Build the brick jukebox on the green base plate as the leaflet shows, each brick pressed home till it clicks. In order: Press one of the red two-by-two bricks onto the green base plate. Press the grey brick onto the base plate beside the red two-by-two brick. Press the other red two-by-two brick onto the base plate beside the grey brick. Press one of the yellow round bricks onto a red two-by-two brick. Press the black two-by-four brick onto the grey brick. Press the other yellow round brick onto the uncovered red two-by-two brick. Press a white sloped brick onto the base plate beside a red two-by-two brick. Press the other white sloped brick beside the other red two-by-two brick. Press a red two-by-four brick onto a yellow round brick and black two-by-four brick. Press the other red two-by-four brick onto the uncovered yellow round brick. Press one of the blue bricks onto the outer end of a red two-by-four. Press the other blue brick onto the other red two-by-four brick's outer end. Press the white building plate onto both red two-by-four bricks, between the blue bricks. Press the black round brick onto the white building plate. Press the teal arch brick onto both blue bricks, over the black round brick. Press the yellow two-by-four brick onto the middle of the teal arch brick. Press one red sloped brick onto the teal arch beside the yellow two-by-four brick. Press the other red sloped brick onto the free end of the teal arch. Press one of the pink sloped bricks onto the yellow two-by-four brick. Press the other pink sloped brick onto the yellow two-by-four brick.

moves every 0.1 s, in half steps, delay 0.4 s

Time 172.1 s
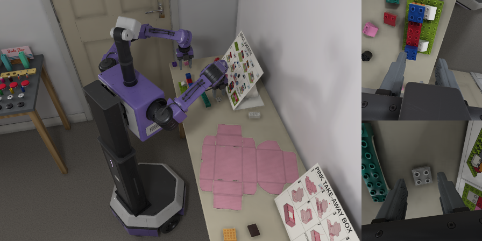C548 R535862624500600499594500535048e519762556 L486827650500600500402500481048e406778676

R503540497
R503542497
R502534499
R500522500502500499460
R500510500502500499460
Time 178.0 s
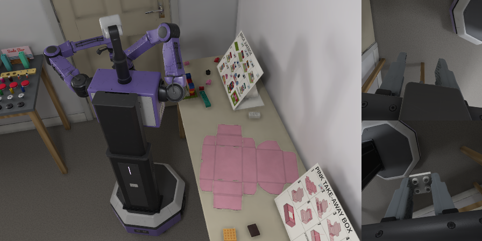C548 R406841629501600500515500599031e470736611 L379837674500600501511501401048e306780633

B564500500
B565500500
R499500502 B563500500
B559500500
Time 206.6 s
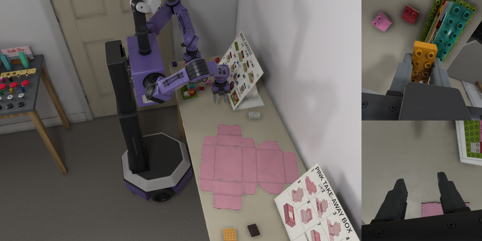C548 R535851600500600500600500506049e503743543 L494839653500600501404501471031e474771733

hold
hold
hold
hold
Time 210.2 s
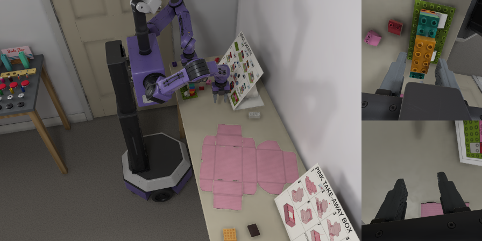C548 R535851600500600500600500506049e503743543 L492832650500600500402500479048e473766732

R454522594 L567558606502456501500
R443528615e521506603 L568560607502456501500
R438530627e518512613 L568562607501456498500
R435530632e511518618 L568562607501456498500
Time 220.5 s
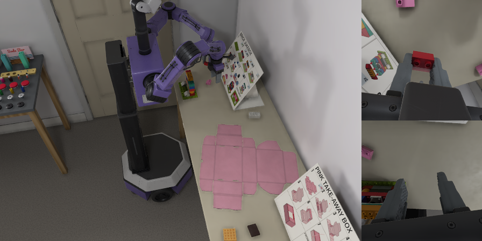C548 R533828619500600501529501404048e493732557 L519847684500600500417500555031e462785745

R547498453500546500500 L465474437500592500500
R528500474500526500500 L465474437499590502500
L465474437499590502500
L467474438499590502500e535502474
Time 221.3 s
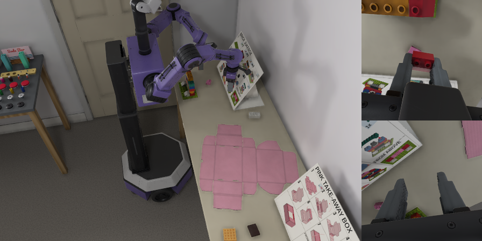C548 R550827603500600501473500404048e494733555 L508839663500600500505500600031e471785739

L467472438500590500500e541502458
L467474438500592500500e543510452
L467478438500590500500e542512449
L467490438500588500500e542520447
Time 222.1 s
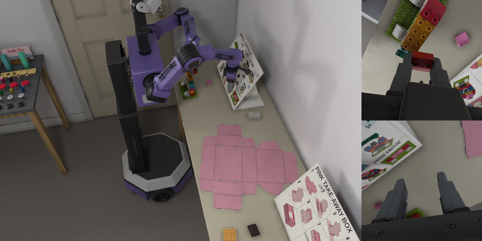C548 R550827603500600500474500404048e494733555 L497831643500600500589499546031e485786725

hold
hold
hold
hold
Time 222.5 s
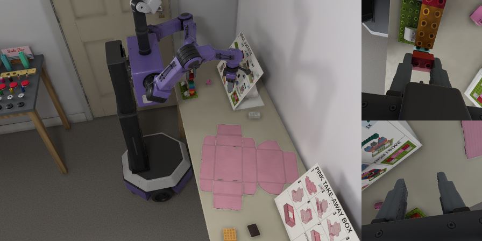C548 R550827603500600500474500404048e494733555 L494836637499600500598501520031e488793720

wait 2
L501508498
L502514497500498500500
L501524496
L501526498
L499526502
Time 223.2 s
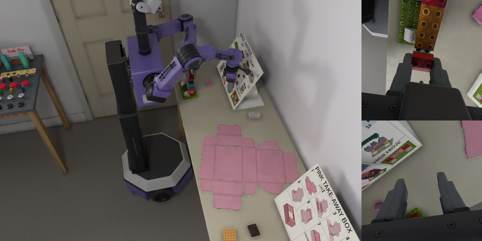C548 R550827603500600500474500404048e494733555 L494836637499600500598501520031e488793720

L499520502
L499516502
L499510502
L500508500
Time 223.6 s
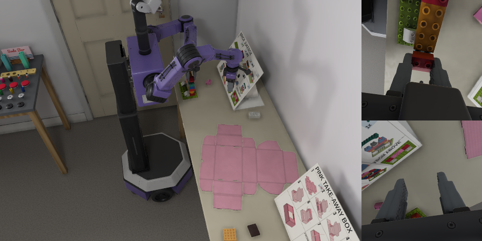C548 R550827603500600500474500404048e494733555 L494840637499600500598501521031e488796720

L500508500
L500512500
L500516500
L500520500
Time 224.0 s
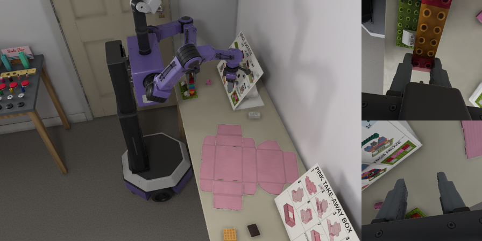C548 R550827603500600500474500404048e494733555 L494843637499600500598501521031e488798720

L500520500500500500500
L500520500
hold
hold
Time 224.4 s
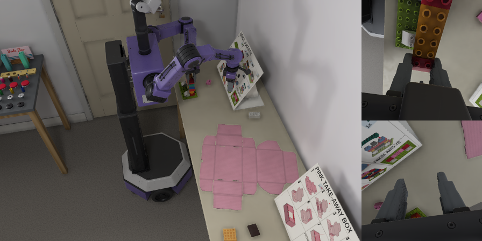C548 R550827603500600500474500404048e494733555 L494844637500600500598500520031e488798720

hold
L500510500e498516499
L500502500
L500500500
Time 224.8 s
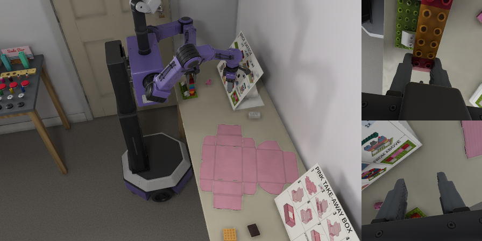C548 R550827603500600500474500404048e494733555 L494844637500600500598500521031e488798720

L500500500500500500518
hold
hold
hold
L500496500
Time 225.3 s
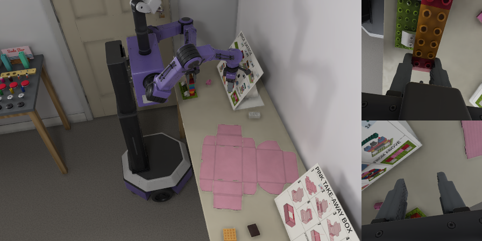C548 R550827603500600500474500404048e494733555 L494844637500600500598500520031e488799720

R500500500 L500484500
L500464503500498500500
L501432506500494500500
L506406512500484500500
L511412529500462500500e482428526
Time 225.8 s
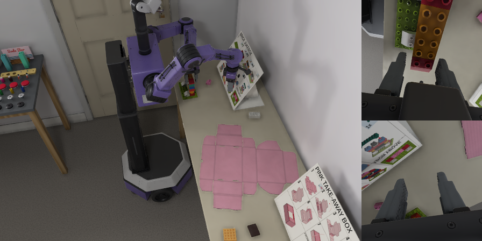C548 R550827603500600500474500404048e494733555 L494843637500600500598500520049e488798720

L515436545499440502500
L520476559499424502500
L522506566500416500500
L524526567500414500500
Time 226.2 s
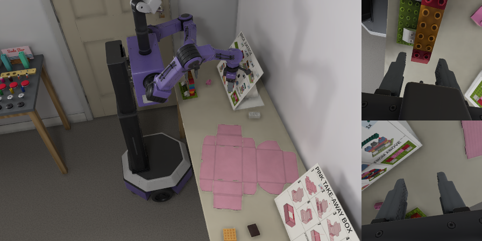C548 R550827603500600500474500404048e494733555 L495832638500600500597500526049e487787722

R499500502 L524532567500414500500e452502549
R494506511 L524534567500414500500e450510550
R486516527 L524536567500414500500
R475532554 L522536569502414501500
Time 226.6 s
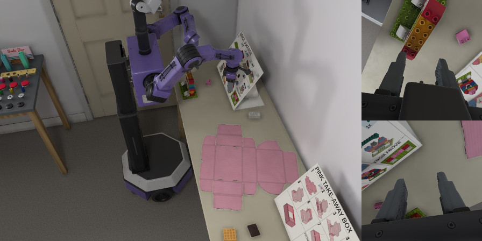C548 R550827603500600500474500404048e494733555 L498828648500600500578500563049e480783731

R464546578 L522536569502414501500
R455556597 L521536567501416498500
R450562606 L517536566501416498500e452508531
R448566609e514524590 L508536567500416500500e448514533
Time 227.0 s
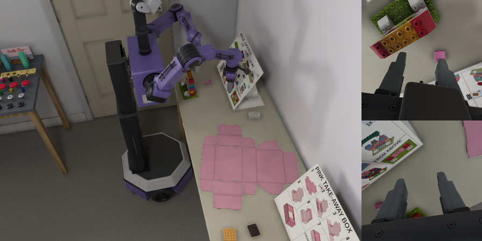C548 R549828606500600500474500404048e495733557 L502834659500600499538501592049e472784738

R446566610500500500500 L500534568500414500500e443516534
R445566612 L488534570500414500500
R445566612e520546582 L477536571500414500500
R446566610e526558571 L470536571500414500500
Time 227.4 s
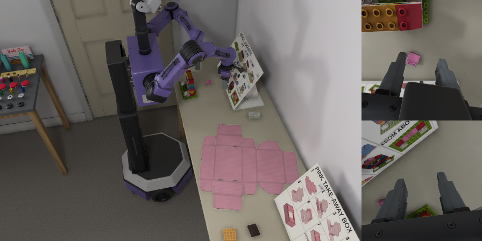C548 R542837621500600500474500404048e498736569 L505840670500600500490500600049e464785744

R446566610e528566565 L466536570502414501500
R449564607e529572563 L464534571502414501500
R453560603e528576558 L462534572502414501500
R462548584e520566546 L459536572500414500500
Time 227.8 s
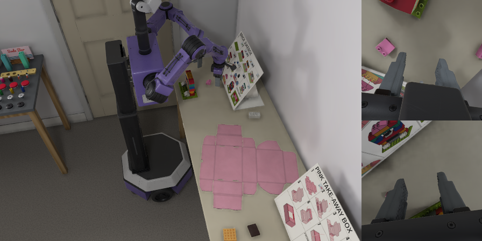C548 R533848640500600499474499404048e501743584 L503846681500600499444501583049e452788750

R472534562e515552532 L459536572500414500500
R484518533 L462536572500416500500
R493508515 L462534572502416501500
L461534569502418501500
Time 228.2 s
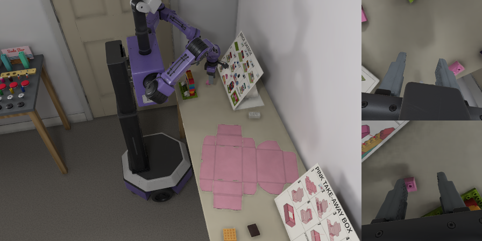C548 R525859657500600499474499404048e505755594 L498852693500600500412500547049e437790754

L464532566502420501500
L471526553502436501500
L479520540502454501500
L488510521500474500500
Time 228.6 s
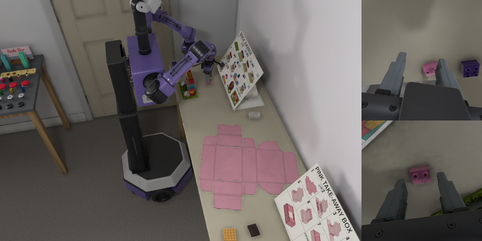C548 R522862663500600500474500404048e506758597 L491858705500600499400500500049e422793754

hold
hold
hold
hold
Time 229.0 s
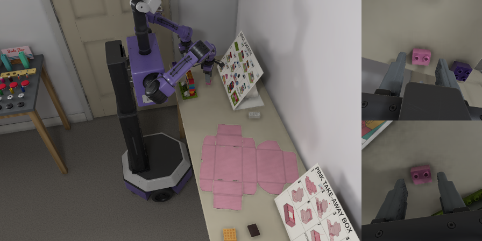C548 R522862663500600500474500404048e506758597 L486862714500600500406500465049e413794753

L500500500
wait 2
R500512500e510514497
R500524500e515524497
R500536500e518532499
R500538500
R500530500
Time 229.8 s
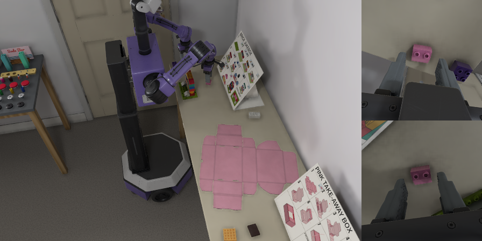C548 R522862663500600500474500404048e506759597 L486862714500600500407500462049e413794753

R500520500500500500460
R500508500500500500460
R500504500500500500460
R500502500500500500490
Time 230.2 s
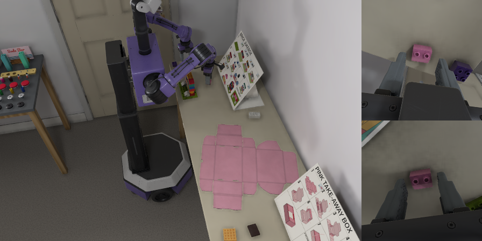C548 R522868663500600500473500404048e509764597 L486862714500600500407500462049e413794753

R498500499500498500490
R498488499500494500490
R496472502500484500500
R492454507500464500500
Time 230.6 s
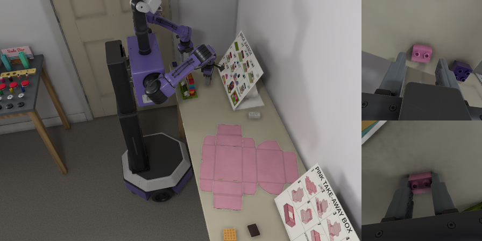C548 R522869663500600500473500404031e509764597 L486862714500600500407500462049e413794753

R489444511500442500500
R486440514500424500500
R484440518500416500500
R482442516500414500500
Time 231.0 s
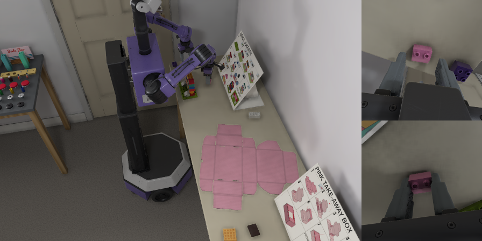C548 R521866663500600500482500402031e509762596 L486862714500600500407500462049e413794753

R480442512500414500500e492478491
R476442504500412500500e491474485
R469442494500412500500e492468478
R460444479500412500500
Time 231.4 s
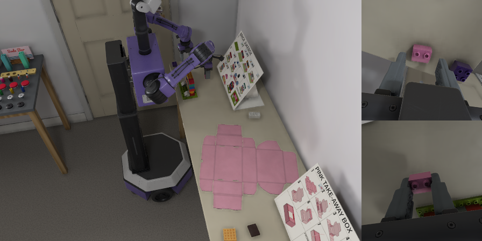C548 R519856666500600500526500403031e508759594 L486862714500600500407500462049e413794753

R452444465500412500500
R443444450499412502500
R436442439499412502500
R431444433499412502500
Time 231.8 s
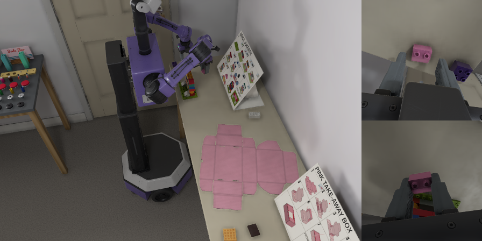C548 R514847666501600500569500428031e507754591 L486862714500600500407500462049e413794753

R430448430499414502500e490460429
R430462430499416502500e491468434
R435482434499422502500
R454508451499442502500
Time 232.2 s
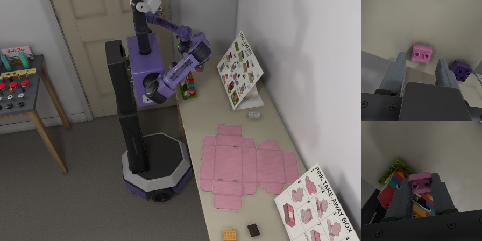C548 R504837657500600500595500470031e506747580 L486862714500600500407500462049e413794753

R474528472499466502500 L500500500
R489528489
hold
hold
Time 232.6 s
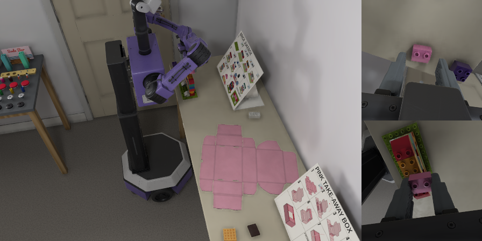C548 R494833646500600500599500514031e505743571 L486862714500600500407500462049e413794753

hold
hold
hold
hold
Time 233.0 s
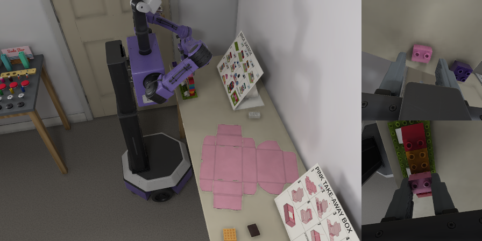C548 R492836645500600500598500520031e506745571 L486862714500600500407500462049e413794753

R503504500
R501506498
R501508498
R500508500
R500508500
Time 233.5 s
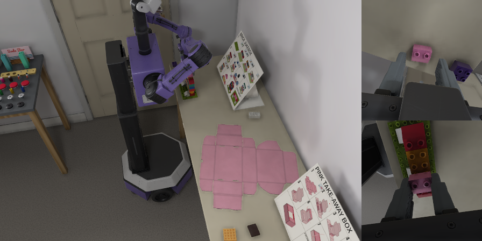C548 R492837645500600500598500520031e506745571 L486862714500600500407500462049e412794753

R500508500
R500512500
R500518500
R500524500
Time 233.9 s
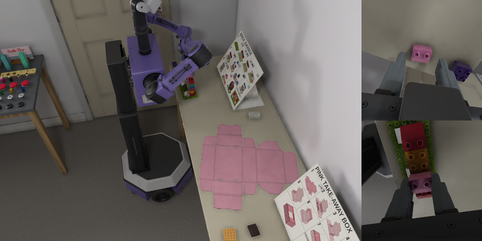C548 R493838645500600500598500520031e507745571 L486862714500600500407500462049e413794753

R500528500
hold
hold
hold
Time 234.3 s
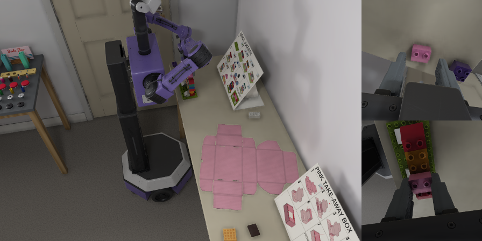C548 R493838645500600501598500520031e507745571 L486862714500600500407500462049e413794753

R500510500 L502514501500498500500
R500502500 L503528502
R500500500 L503538502
L502538501
L500528500
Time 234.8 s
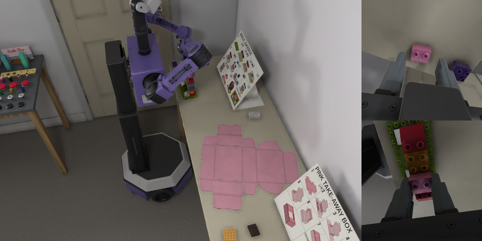C548 R493839645500600500598500520031e507746572 L486862714500600500407500462049e413794753

L500518500
hold
L500504500
hold
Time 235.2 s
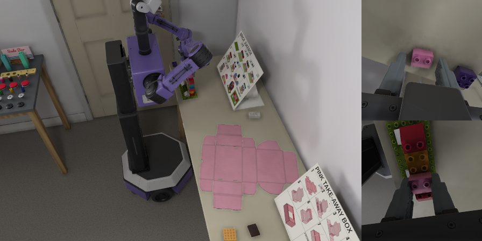C548 R493839645500600500598500520031e507746572 L486868715500600500408500461049e414794753

R500500500500500500517 L500502500500500500460
L500500500500500500460
L500500500500500500460
L500500500500500500490
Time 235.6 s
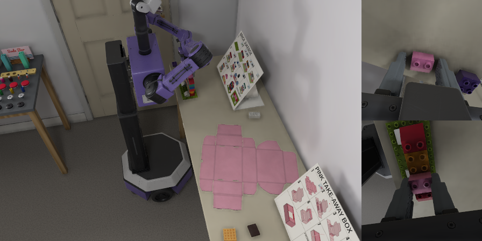C548 R493839645500600500598500520031e507746572 L486869715500600500408500461049e414794753

R500498500 L500498500500500500490
R500482500 L500486497500500500490
R501462498 L503468492
R505430491 L518448471500502500500
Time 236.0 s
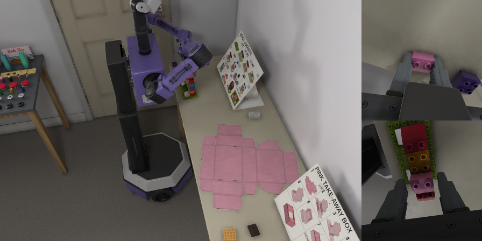C548 R493839645500600500598500520048e507746572 L486870715500600500408500461031e414794753

R512410479e475466450 L534434448500506500500
R532426446 L549430424502508501500
R552460411 L559430409502508501500
R567490382 L561434400500508500500
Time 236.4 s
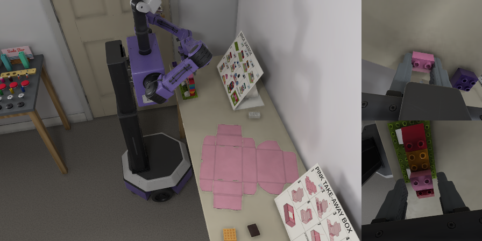C548 R493834645500600500598500520048e506744569 L487865713500600500408500461031e415794753

R573504372 L560436395500510500500e632472484
R575508368 L545436391500510500500e624468475
R574510370 L531434387498510499500
R573510372 L508434387498510499500
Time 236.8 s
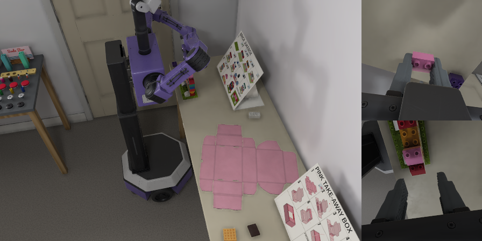C548 R500825633500600501598500520048e504741554 L496854700500600500406500465031e433790754

R568508378 L491434386498510499500
R555506398e465522419 L469436387500510500500
R541506425e472516445 L458438388499510502500e574444448
R525504456 L450444392499510502500e570446443
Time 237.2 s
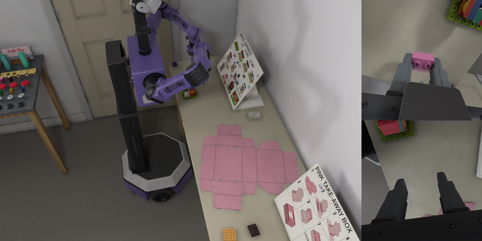C548 R512826612500600501598500520048e500746532 L502843682500600500404500471031e452784749

L451456400499510502500e564452441
L461480424e551468451
L475502450
L487512475
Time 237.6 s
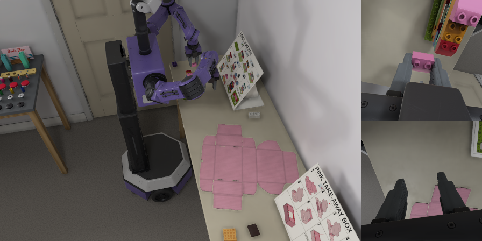C548 R520827598499600501598500520048e495750521 L496833663500600501403501476031e465774741

L495510491497502500500
hold
hold
hold
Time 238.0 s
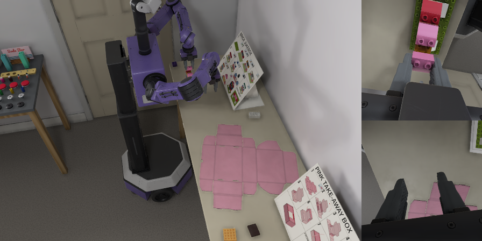C548 R521827597500600500598500520048e495750520 L491831653500600501402500479031e472770734

hold
hold
L502506501
L503514502
L503524502
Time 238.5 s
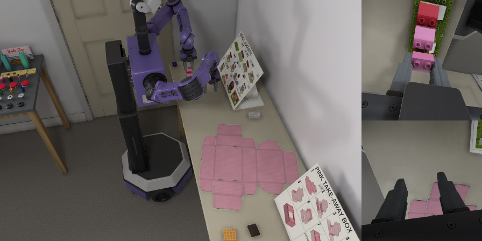C548 R521827597500600500598500520048e495750520 L491832652500600500402500480031e472771734

L502528501
L501526498
L500522497
L500516497
L500510500
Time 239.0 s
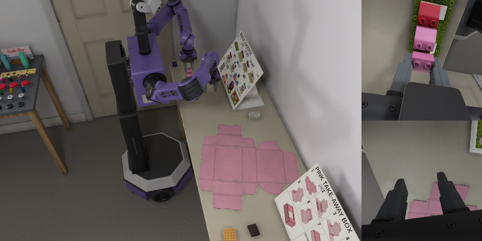C548 R521827597500600500598500520048e495750520 L491834653500600500402500480031e473772735

L500508500
L500508500
L500510500
L500514500
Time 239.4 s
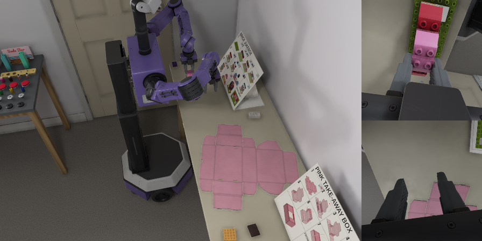C548 R521827597500600500598500520048e495750520 L491838652500600500402500480031e474774734

L500518500
L500520500e507516495
L500518500e504518501
hold
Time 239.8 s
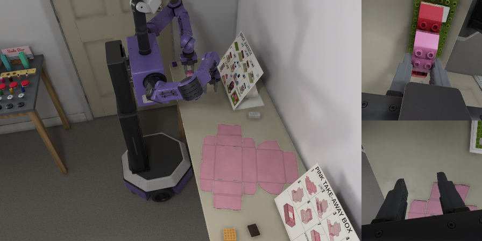C548 R520827597500600500598500520048e495750520 L491838652500600500402500480031e474774734

hold
hold
L500508500
L500502500
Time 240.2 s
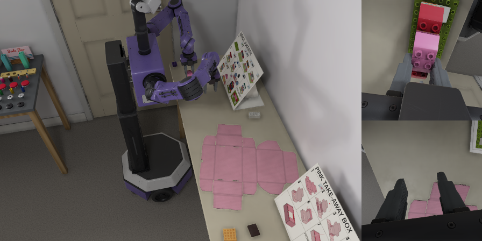C548 R520827597500600500598500520048e495750520 L491839652501600500402501480031e474775734

L500500500
L500500500500498500517
hold
hold
L500498500500500500500
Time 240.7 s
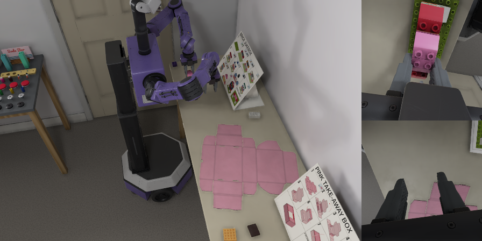C548 R520827597500600500598500520048e495750520 L491839652500600500402500480031e474775734

L500496500
L500482500
L499462502
L497426510e475464509
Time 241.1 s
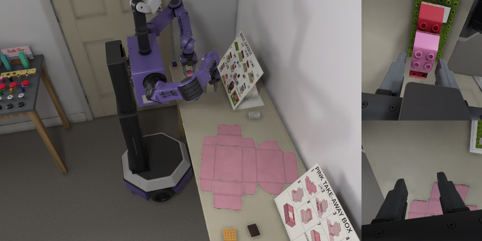C548 R521827597500600500598500520048e495750520 L491839652500600500402500479048e474775734

L495400526500500500540e456456517
L486400560500500500540e424468542
L480420594502500501529e395490565
L473452621e375524578
